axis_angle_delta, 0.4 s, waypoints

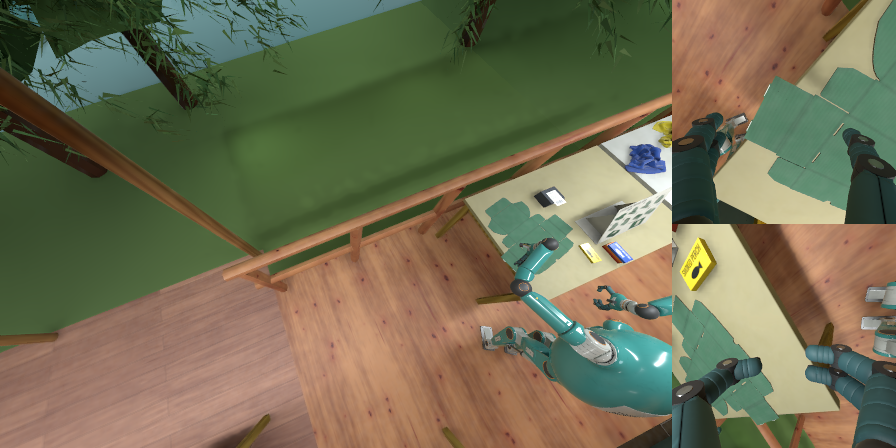R 338 -54 141, 41 0 -91, -91 0 -41, 41, tips 0 -30 129, 12 28 130, -12 28 130. L 540 311 111, 1 -1 -100, 93 -36 1, 126, tips 0 75 145, 12 -74 147, -12 -74 147. Base. Camera -5 1348 1616, 37 12 -92, 16 -99 -7

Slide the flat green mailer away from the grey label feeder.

right position: 0.1 -0.1 0.0; rotation: 0.71 0.70 -0.07 0.1; gripper: 4.2; thumb: 0.0 0.0 0.0; index: 0.0 0.0 0.0; middle: 0.0 0.0 0.0
left position: 8.7 -10.6 -4.6; rotation: 0.09 -0.05 -0.99 20.1; thumb: 0.0 0.0 0.0; index: 0.0 0.0 0.0; middle: 0.0 0.0 0.0
base: 0.0 0.0 0.0
